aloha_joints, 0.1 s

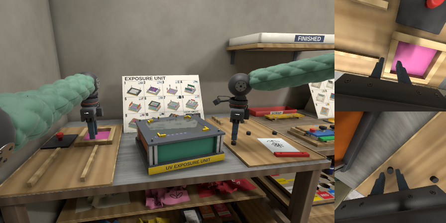R joints 35 66 -60 107 64 -75 2, 634 -457 49, 0 1 -100, 59 -81 0, 30. L joints 50 5 -42 56 34 -93 96, 954 25 58, 0 -1 -100, 91 -41 1, 34. Torso joints 827. Base. Camera 213 161 353, 80 -54 -28, -56 -83 0
[0.870, 0.088, -0.736, 0.972, 0.593, -1.628, 1.672, 0.31, 0.617, 1.158, -1.052, 1.867, 1.119, -1.308, 0.040, 0.27, 0.827, 0.000, 0.000, 0.000]

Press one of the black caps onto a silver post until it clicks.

[0.870, 0.088, -0.736, 0.972, 0.593, -1.628, 1.672, 0.31, 0.615, 1.156, -1.053, 1.863, 1.116, -1.305, 0.038, 0.27, 0.826, 0.000, 0.000, 0.000]
